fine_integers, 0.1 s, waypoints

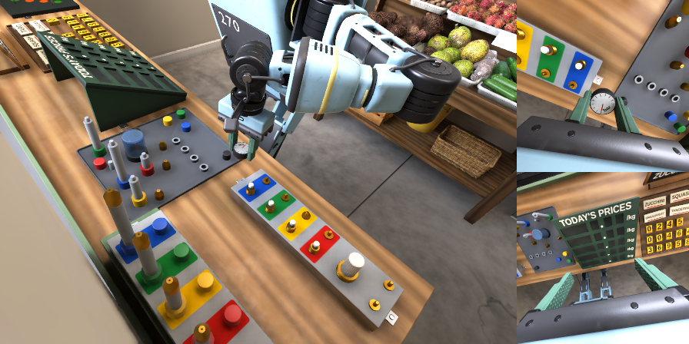R 438 -193 374, 0 0 -100, 0 -100 0, 110. L 384 331 105, 0 0 -100, 24 -97 0, 40. Base. Camera 739 676 575, -53 -43 -73, -72 68 12
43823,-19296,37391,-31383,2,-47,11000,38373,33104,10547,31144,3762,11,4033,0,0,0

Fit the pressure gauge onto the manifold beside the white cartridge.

43826,-19294,37393,-31412,4,-1,11000,38993,45060,12523,31387,-1490,-49,3223,-71,18,1
